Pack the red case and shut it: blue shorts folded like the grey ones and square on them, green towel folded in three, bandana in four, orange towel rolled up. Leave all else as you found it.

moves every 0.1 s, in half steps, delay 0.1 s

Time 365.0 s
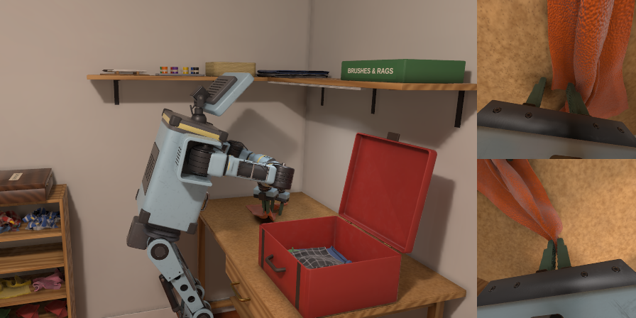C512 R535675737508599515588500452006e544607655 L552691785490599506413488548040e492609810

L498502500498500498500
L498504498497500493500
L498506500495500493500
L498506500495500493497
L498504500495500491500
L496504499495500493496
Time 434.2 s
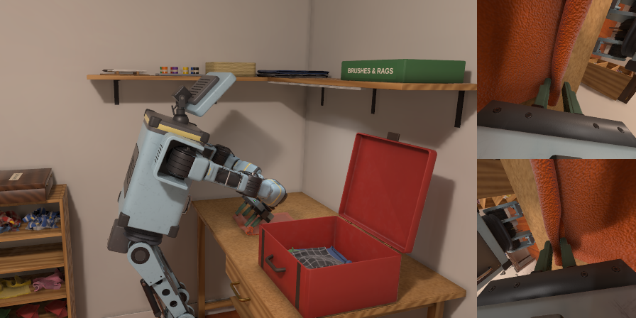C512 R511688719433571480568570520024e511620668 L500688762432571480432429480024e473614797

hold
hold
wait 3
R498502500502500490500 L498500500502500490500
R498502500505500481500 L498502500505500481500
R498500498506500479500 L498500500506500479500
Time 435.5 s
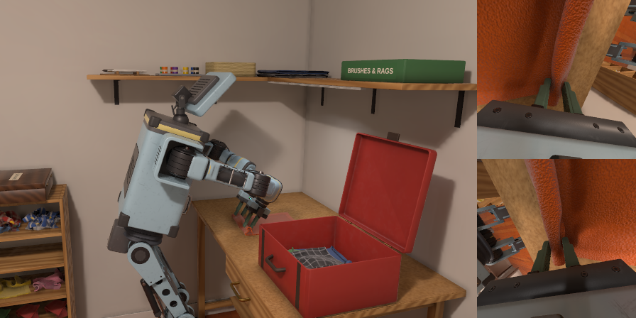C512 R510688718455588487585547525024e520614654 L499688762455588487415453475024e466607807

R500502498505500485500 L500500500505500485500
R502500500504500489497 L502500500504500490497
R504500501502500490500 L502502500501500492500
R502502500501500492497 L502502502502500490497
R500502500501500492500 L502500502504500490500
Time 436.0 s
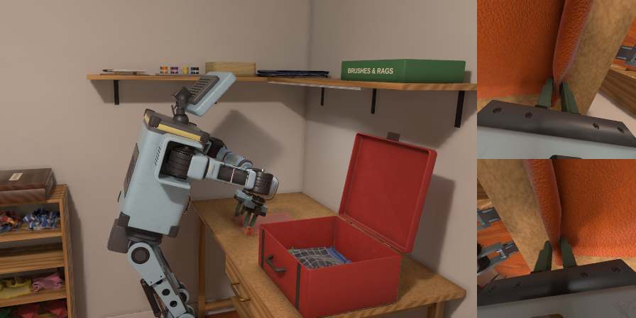C512 R510688718466593490590536526016e522612651 L499688762465593490411464474014e463605811

R502500500504500490496 L502500500503500492497
R502500500503500492500 L502500498501500492500
R502502500501500492497 L502502500502500490497
R502502502502500490500 L502502502502500490500
R502500500504500490497 L500500502501500492503
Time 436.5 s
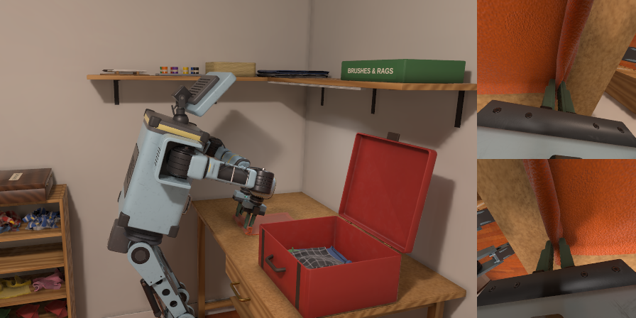C512 R510689719474596492592527527013e523610650 L500688762473596492408472473007e461604812

R502500500503500496497 L500500500
R502500500500500500497
hold
hold
hold
hold
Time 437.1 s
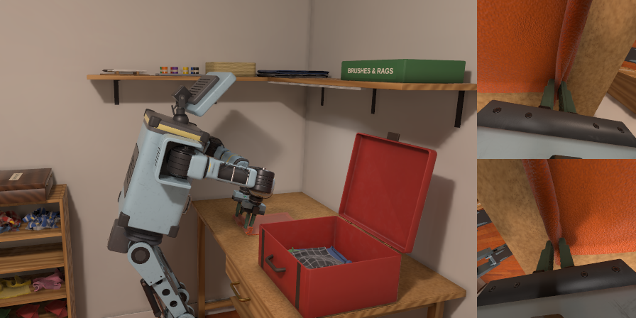C512 R511689719475597493593526527013e523610650 L500688763475597492407474473010e461604813

R500496500500500502500 L500494500500500502500
R500492500499500506500 L500488500499500506500
R500488500497500508500 L500486500499500508500
R498488500497500508500 L498488500499500508500
R500488500499500508500 L498488500499500508500
R500490498498500510500 L498488500499500508500
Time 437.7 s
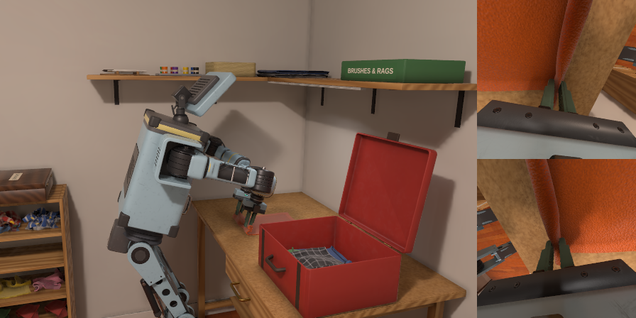C512 R511686719470595491591531527013e523610650 L500685762469595491409468473010e462603812

R500496498496500513500 L498494498496500513500
R498500500495500519500 L500502500495500519500
R500502500494500521500 L500504500494500521500
R500504500494500521500 L500504500494500521500
R498504500494500523500 L500504500494500521500
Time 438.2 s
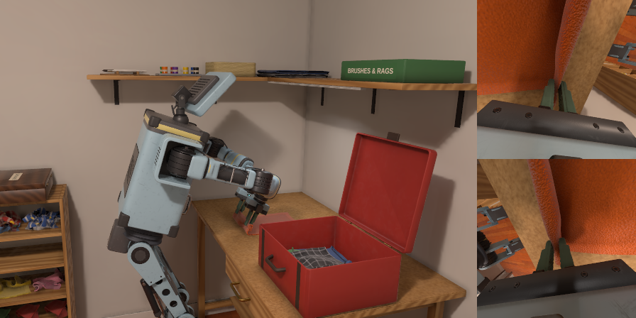C512 R511685718455589487585546525013e520613654 L500685762455588487415453475010e466606808

R500502502494500521500 L500502500495500519500
R500500500496500511500 L500502500496500513500e515504486
hold
hold
R500500500500500500500 L500498500
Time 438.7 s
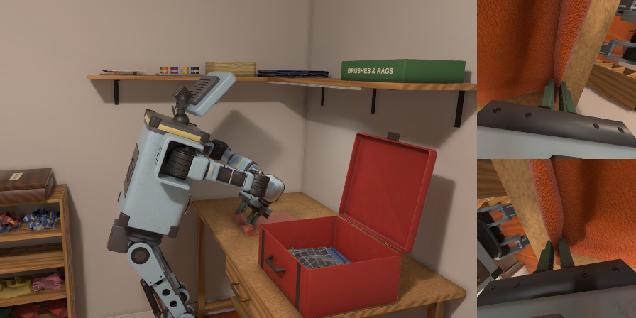C512 R511686718445582484579557523013e518616657 L500685762445582484422442477010e469608805

hold
hold
hold
hold
R500502500499500504500 L500504500499500504500
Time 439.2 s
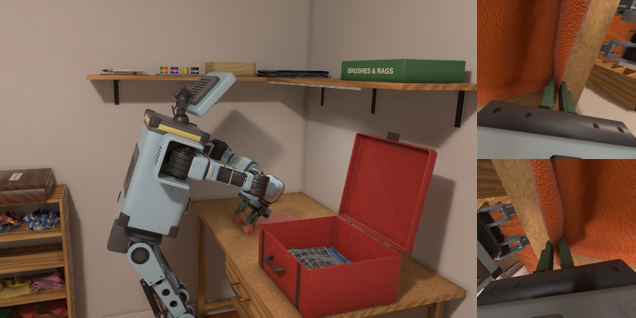C512 R510686718445582484579557523013e518616658 L500685762445582484422442477010e469608805

R500506500496500510500 L498508500497500508500
R500510500496500511500 L498508500496500510500
R500510502496500510500 L500508500498500510500
R500508500498500510500 L498508500498500510500
R500506500498500510500 L498508500496500510500
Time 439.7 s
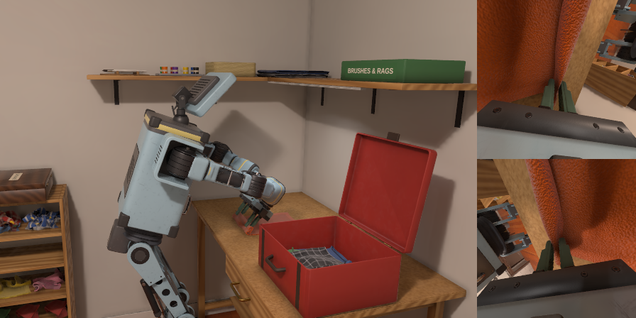C512 R511688718438576482573565521013e515619663 L499687762438576482427435478010e471611801

R502506500 L504506501
R506504503 L508506501500500502500
R510504502 L510504504
R510504502 L510504504
R510504502 L510502502502500498500
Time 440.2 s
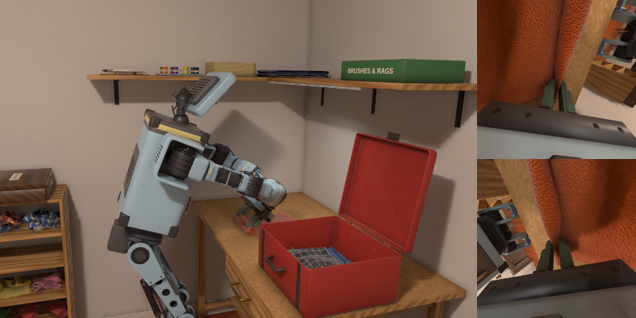C512 R512689719436575482572567521013e512619667 L501689763436574481429433479010e473613798

R510502504500500498500 L510500502
R510500504501500496500 L511500504501500496500
R511500504501500496500 L511500504
R511500504501500496500 L511500504501500496500
R512500502 L511500504
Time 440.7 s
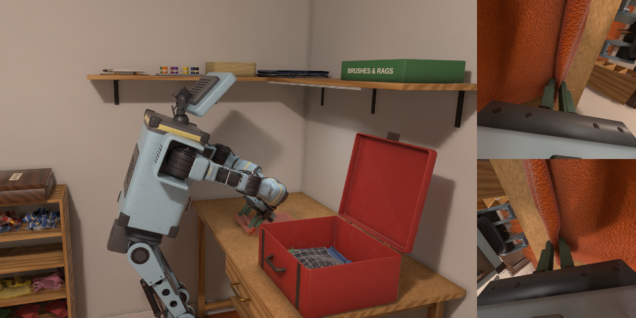C512 R515690720438576482573564521013e511619670 L504689764438576482427435479010e474613797

hold
hold
hold
R496498499499500506500 L494498497499500504500
R490494498498500510500 L489496496498500510500
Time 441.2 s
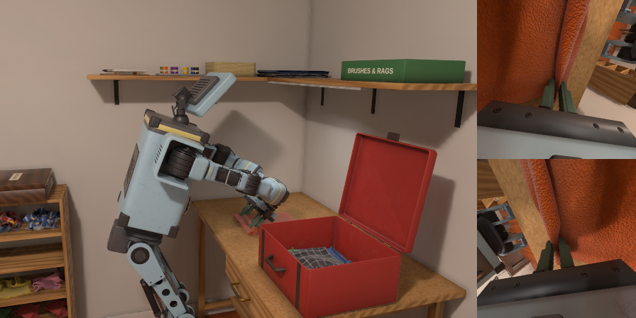C512 R516689720437575482573566521013e509619671 L504688764437576482427435479010e474613797

R488496498499500508500 L489498496496500510500
R490498496497500506500 L489500496497500508500
R489500496497500506500 L489500496
R488500498 L490500498499500504500
R494504499500500502500 L494504501
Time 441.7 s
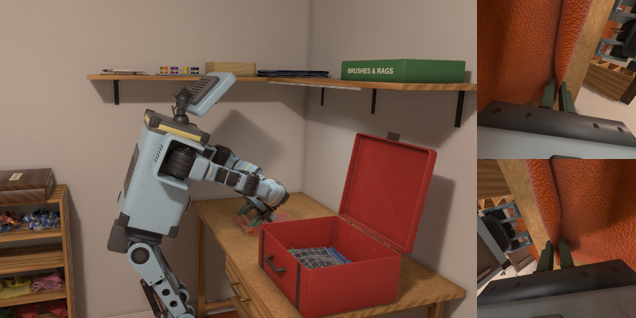C512 R513689719433571480569570520012e509620672 L501688763433571480432430480010e474614796

R498506500 L498508500
hold
R500502500
hold
hold
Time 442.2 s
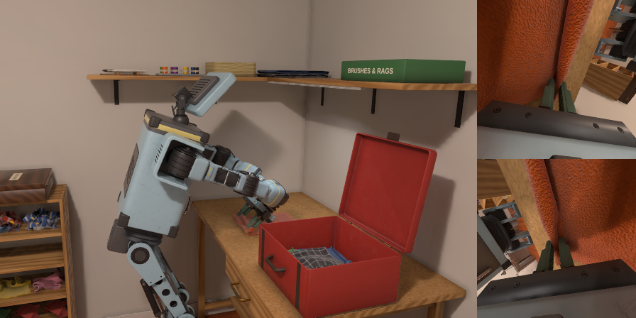C512 R512690719432571480568570519012e508620672 L501689763432571480432429480010e474615796

hold
hold
R502500500e492496509
Re492496511
hold
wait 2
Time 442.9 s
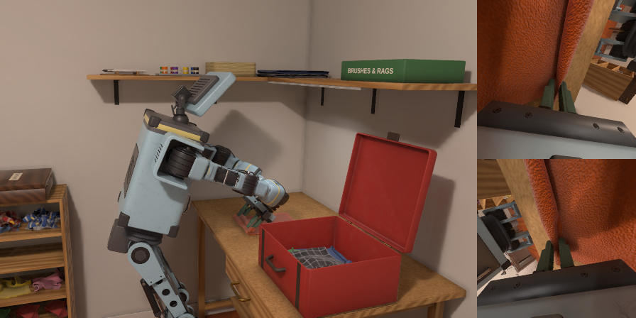C512 R513690719432571480568571519012e507620674 L501689763432571480432429480010e474615795

hold
R502496500500500498500 L500496500500500498500
R502492500501500496500 L500490500501500496500
R502488500501500496500 L500488500501500496500
R502488500503500496500 L500488498501500496500
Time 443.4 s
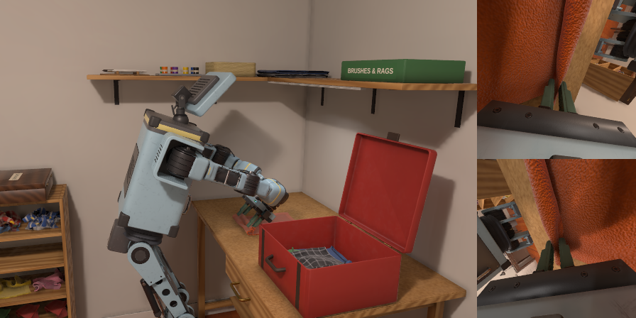C512 R513688719434572480570569520012e510619671 L501687763434572480431431480010e473613797

R502488500503500496500 L502488500501500496500
R498490500501500496500 L500490500503500496500
R494494497 L494494499
R489500496 L489500496e496492510
R487502496 L487502496e496492510
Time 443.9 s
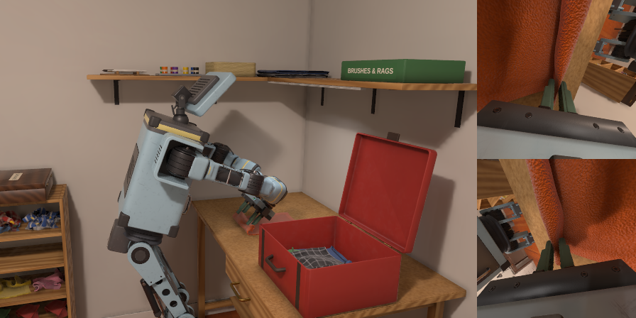C512 R512686719436574481571567520012e514617665 L500685762435574482429433479010e472611800

R487502496 L487502496
R494504499500500502500 L492504499498500502500
R496510499499500506500 L496510499497500506500
R498512500499500506500 L498512500499500508500
R500512500499500506500 L500512500499500506500
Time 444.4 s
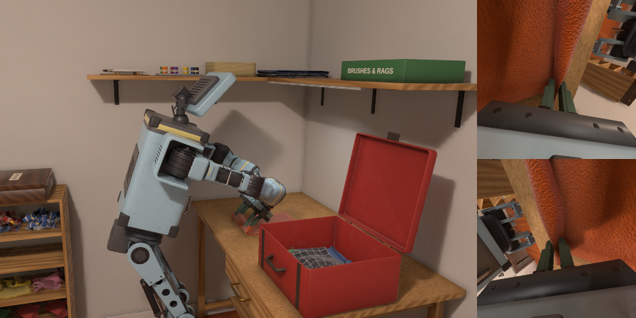C512 R510688718434572481569569520012e513619665 L498687762433572481431430480010e472612799

R502508500 L504508501
R506504503 L508504501
R510502504 L510502504
R510504502 L510502504
R512504502 L510502502
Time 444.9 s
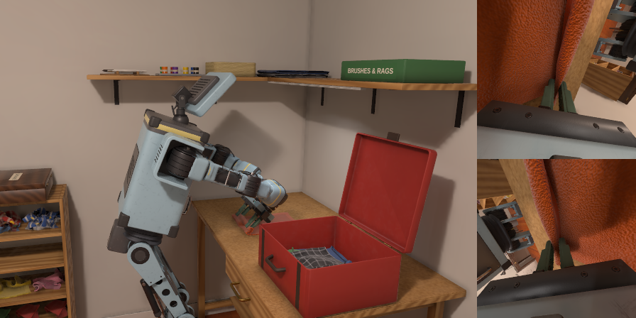C512 R512689719432571481568570520012e510620670 L500689763432571480432429480010e473614797

R510502504 L510502502
L506502501
hold
hold
R504502501501500494500 L504500503501500494503
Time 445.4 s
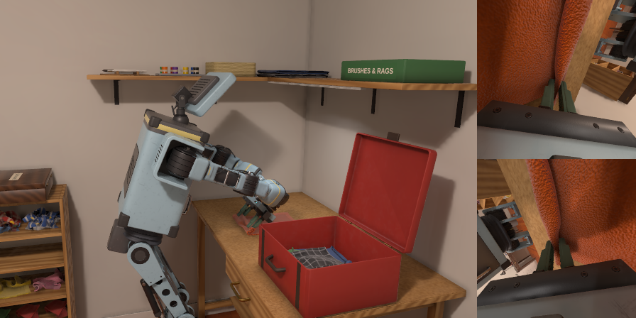C512 R513689719433571480568570520012e508620673 L501689763432571480432429480010e474614796

R506500501502500488504 L504500503504500489506
R506498501504500487500 L504500501504500487500
R504500501504500487500 L504500501504500487503
R504500501505500485500 L506500503505500485500
R506500503505500485505 L506500503503500484503
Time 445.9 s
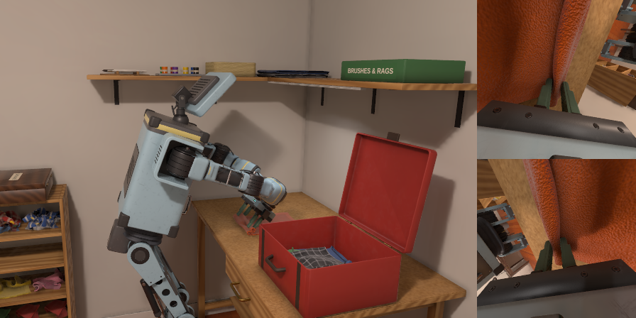C512 R514689719442580483577560522017e514617664 L502689763441579483424439478019e472611800

R506500503504500487500 L506498501503500484500
R504500501504500487503 L506500501505500485503
R506500499505500485500 L506500501505500485500
R506500501505500483500 L506502501505500485500e491484515
R508502501505500483500 L506502503505500483500
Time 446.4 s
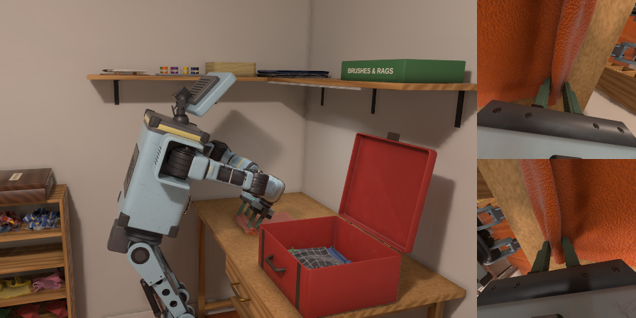C512 R515689720455588487585547525025e519614658 L504689763454588487416452475024e469608805

R508502503505500483505 L506500503505500483505
R508502503505500483500 L506500501505500483500
R506502501505500483500 L506502501505500483500
R506502501505500483500 L506502501505500483500
R506500501505500485500 L506500503505500485500
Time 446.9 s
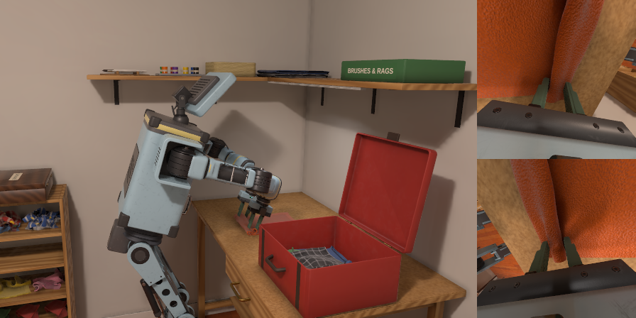C512 R517690720470595491591532527030e521611654 L505689764469595491409468474029e465605809

R504500501502500490500 L504500501502500490500
R502502500501500496503 L502500500501500496503
L500500500500500500500
L500500500
R500500500
hold
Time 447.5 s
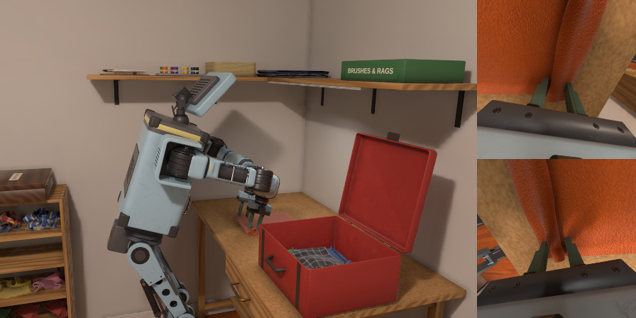C512 R518690720474596492592527527033e522610653 L506689764474596492408472473032e464605810

hold
R504500501 L504500501
R510500504 L510500504
R511502504 L511502504
R511502504 L511502504
R510502504 L510500502
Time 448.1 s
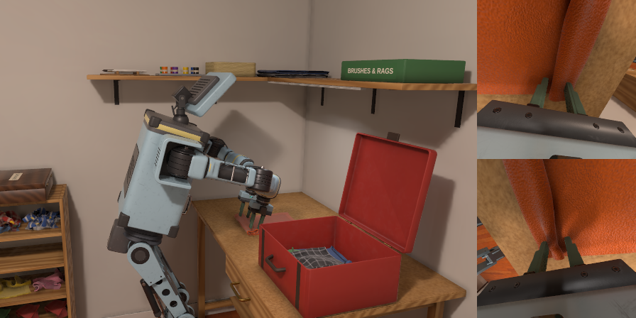C512 R520690721474596492592527527033e522610654 L508689765473596492408472473032e465605809

R510500504 L512500502
R510500504 L511500504
R511500504 L510500504
R511502504 L511500504
R510502502 L510500502
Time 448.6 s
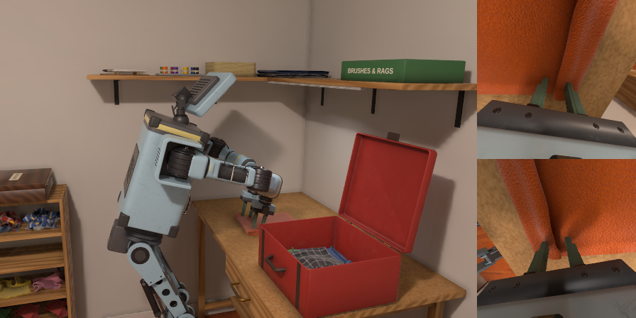C512 R523690722474596492592527527033e521610656 L511689766473596492408472473032e467605808

R506500501 L506500501
hold
hold
hold
R502490500501500494509 L500490500501500494509
R502478500504500489517 L502478500504500489518e491476515
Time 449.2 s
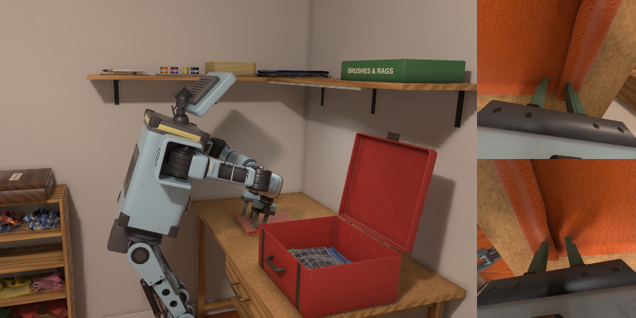C512 R524690722475596492592527527033e521610656 L512689766474596492408473473035e466605808

R502474500504500487500 L502472500504500487500
R498478498502500486512 L498476500504500487511
R492484497505500481500 L492484499505500481500
R487490496506500475511e511468482 L484492497506500475511
R481494495507500471500 L481494495507500471500
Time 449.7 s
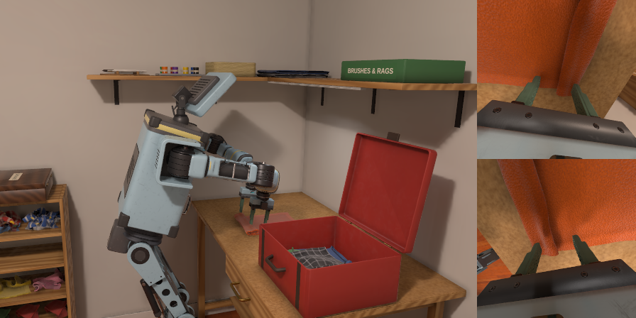C512 R523684722490599497595510528069e525602651 L511683766490599497405489472069e461599814

R481494495509500469511 L481492495509500471511
R481494495509500471500 L479494494509500473500
R485492495506500475500 L483492493507500473500
R490496498505500485500 L489496496503500482500
hold
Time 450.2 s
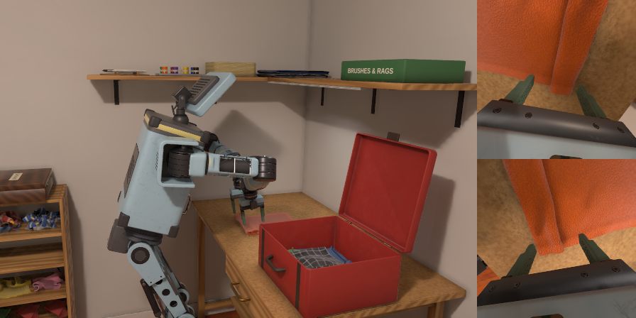C512 R518682720516599504595483528084e526597649 L506681764516599505405517473084e454599819

hold
hold
hold
hold
R498498500
hold
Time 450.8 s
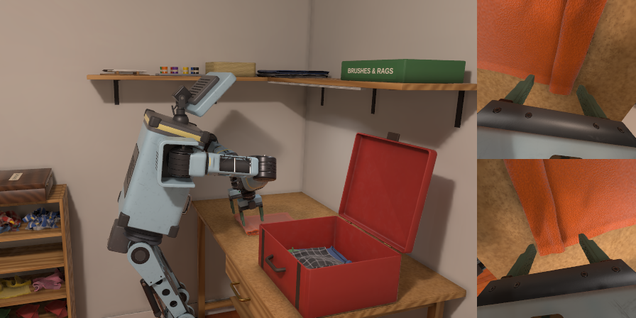C512 R517682720517598505595483528084e526597649 L506681764517598505405518472084e454599819

hold
hold
R498500500 L498500500 B501500500
R494500499 L494500499 B503500500
R490500498 L490500498 B505500500
R487502496 L487500496 B507500500
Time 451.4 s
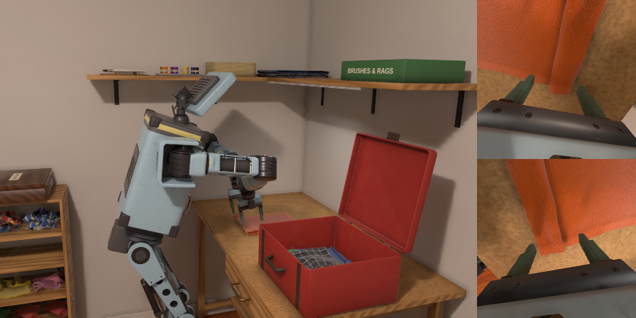C512 R517682720517598505595483528084e527597649 L505681764517598505405518472084e454599819

R483502495 L483500495 B509500500
R479500494 L477500494 B512500500
R475500494 L475502494e495496503 B513500500
R475502494 L475502494 B514500500
R471500491 L473500493 B515500500
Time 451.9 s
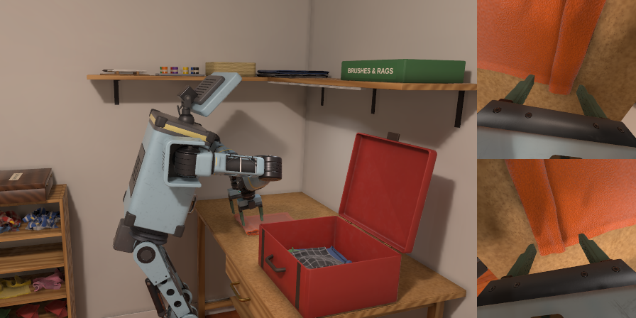C512 R517682720517598505595483528084e533597651 L505682764517598505405518473084e459599822

R471500491 L471500491 B515500500
R473502493 L473500491 B514500500
R473500493500500498500 L473500493 B513500500
R475500494 L475500494 B512500500
R479500494 L479500494 B511500500
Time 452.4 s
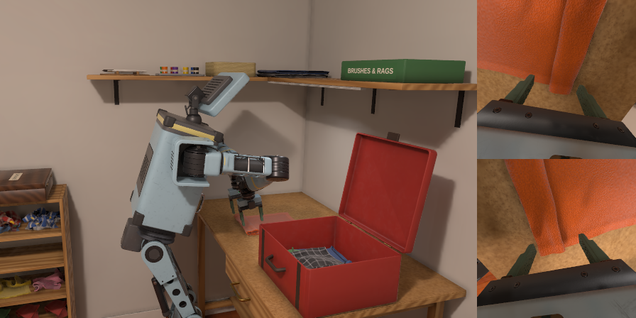C512 R517682720517598505594482528084e540598654 L505681764517598505405518473084e464600826

R485500495 L485500495 B509500500
R489500496 L489500496 B506500500
R492500497 B503500500
L494500499
hold
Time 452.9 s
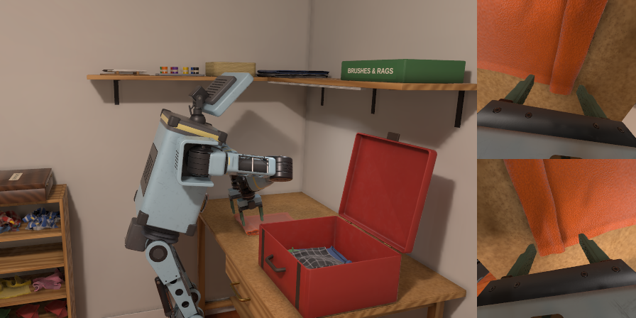C512 R517682720517598505594482528084e543599656 L505682764517598505405518472084e466601827

hold
hold
R500512500 L500512500
R500522500 L500522500
R500526500 L500526500
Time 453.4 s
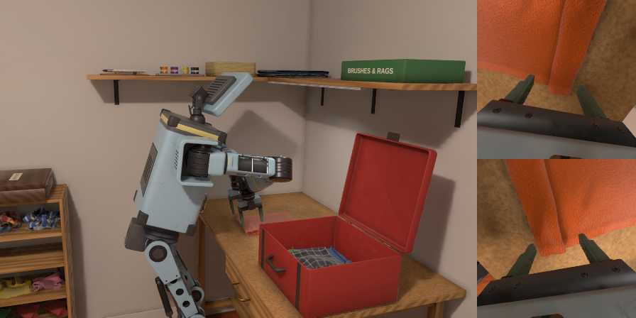C512 R517685720517598505594482528084e542600656 L505684764517598505405517472084e466602826

R502526500 L502524500
R500528500 L502526498
R500524500500500502500 L502524500
R502514500 L500514500
hold
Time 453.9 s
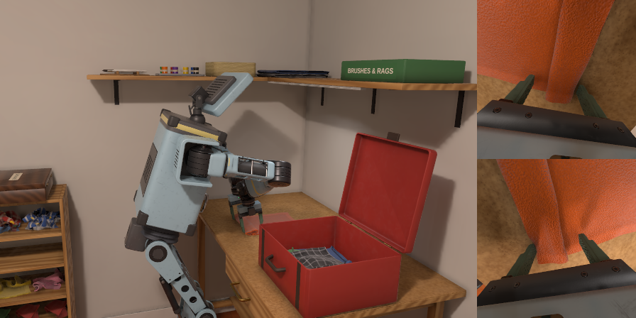C512 R517691720516599505595483528084e542604656 L505690764517598505405517472084e466605825

hold
R504498501504500490500 L504496501504500490500
R508494503505500481497 L508492501505500483497
R508492503506500477500 L506492501506500479500
R508492503506500477500 L508492503506500479497
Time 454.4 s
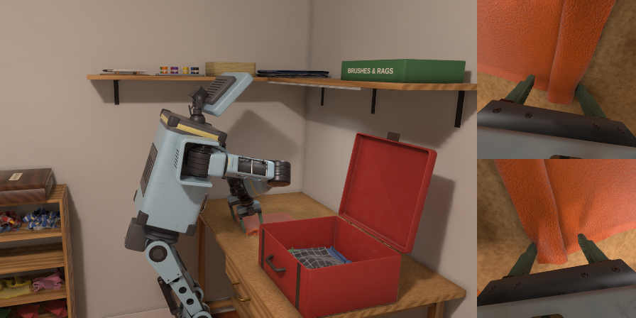C512 R518690721527596508592472527081e541604658 L507689764527596508408529473081e465607826

R508490501506500477500 L508492503506500479500
R510490502506500477497 L508490503508500477500
R508490503506500477500 L506490501506500477500e496510499
R508490503506500479500 L506492501505500481500
R504494501504500487500 L506494501504500489500
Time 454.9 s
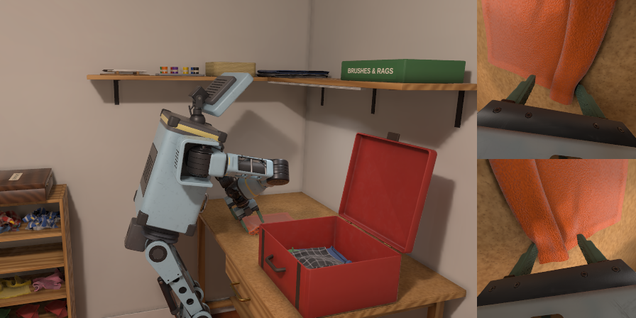C512 R520687721546588513584452524078e540604662 L508686765546588513416548475080e463609826

hold
L500500500500500498500
hold
hold
R492502499500500502500 L492502499500500502497
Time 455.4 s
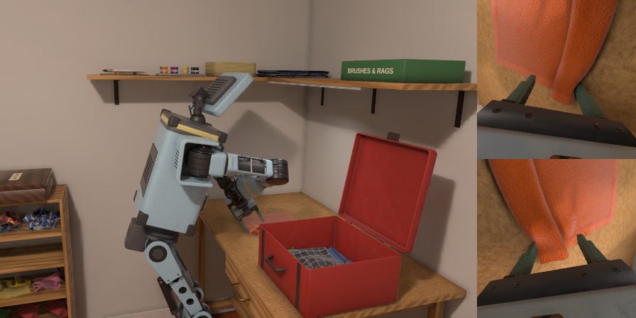C512 R520687721548586514583450524078e540604662 L509686765548587514417550476080e463610826

R487504496499500504497 L487504496499500504500
R483504495497500506497 L483504495499500506500
R483502495497500506496 L483504495499500506496
R481502495499500508500 L483502495497500508500
R481500495498500512496e501494496 L483500495496500511496
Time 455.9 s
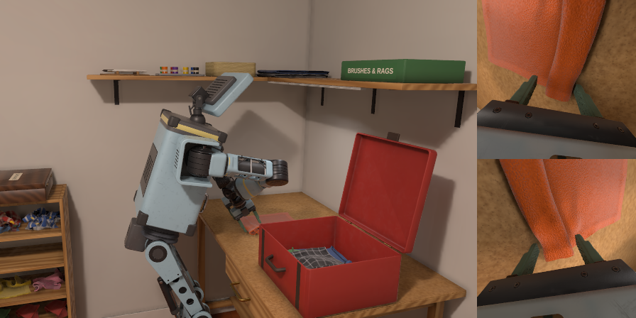C512 R516687720544589513586455525072e539605662 L504687764543589512414545475073e462610826

R483500495496500513500 L483498495496500513500
R483500495496500511500 L483498495496500511500
R489502496499500508500 L489500496499500508500
hold
hold
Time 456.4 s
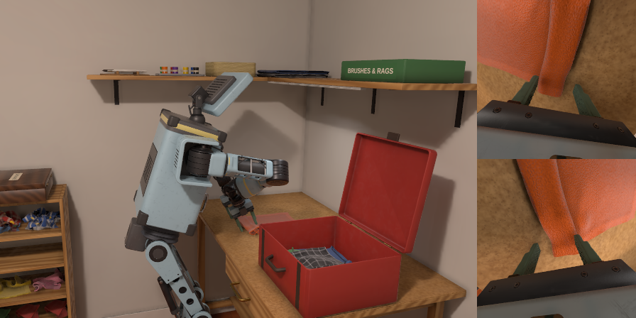C512 R512687719536593511589462526068e540604661 L501686763536593510411537474069e462609826

L500500502500500500497
R500500500498500502500 L500502502
R504504501497500508500 L502504500499500508500
R508506503496500513500 L502508500495500515500
R510508502495500517500 L502508500495500517500
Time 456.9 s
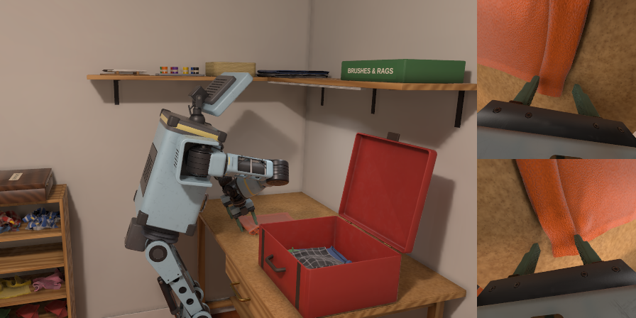C512 R513688719531595509591468527068e540604660 L501687763530595509409532474066e463608826

R510508502495500517500 L502508500495500517500
R504510501495500517500 L502508500495500515500
R500512500495500517500 L500510500495500515500
R500514500497500516500 L500512500495500515500
R500512500498500514496 L500512500496500513496
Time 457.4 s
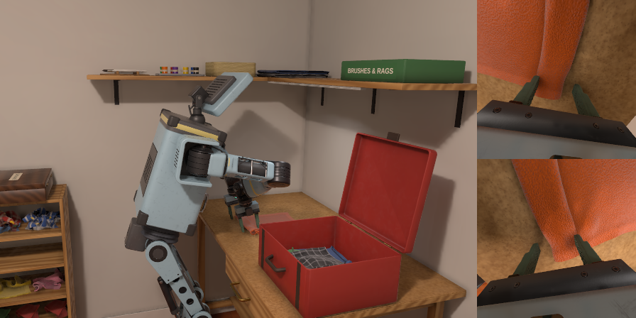C512 R514691720515599505595484528068e541605656 L501690763515599505405516473066e465606826

R502506500
R502502500500500500496 L502502500500500500496
R500500500501500496500 L502500500500500498496
R498500500501500496496 L500500500501500496500
R500500500501500496500 L500500500501500496496
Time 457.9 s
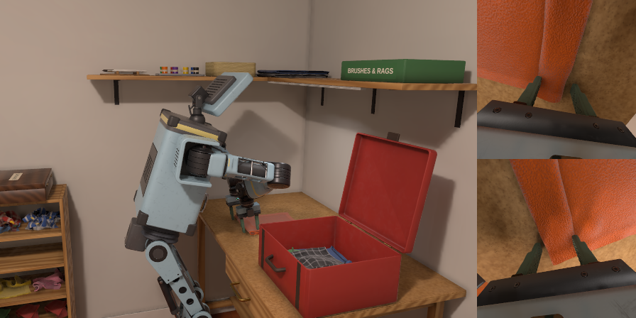C512 R515692720514599504595485528056e541606656 L502691763514599504405515472058e466606825

R500500500501500496496 L502500500503500496500
R500500500501500496500 L502500500503500496496
R500500500501500496496 L500500500501500496500
L500500502501500496496
R500498500503500496496 Le504496501
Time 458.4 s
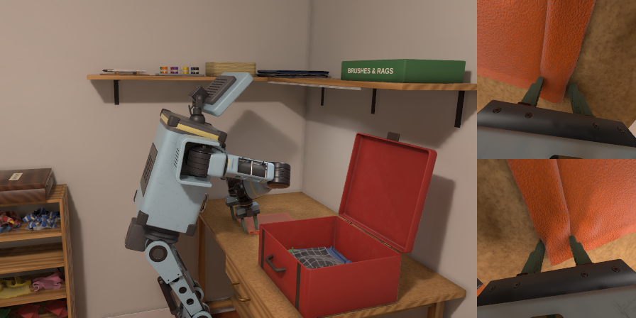C512 R515692720518598505594482528048e541606657 L502691763518598505406519473046e465607826

Re501494504 L502500500501500496496
R502500500501500496496
L500498500500500498496
R500502500500500500497 L500500500
hold
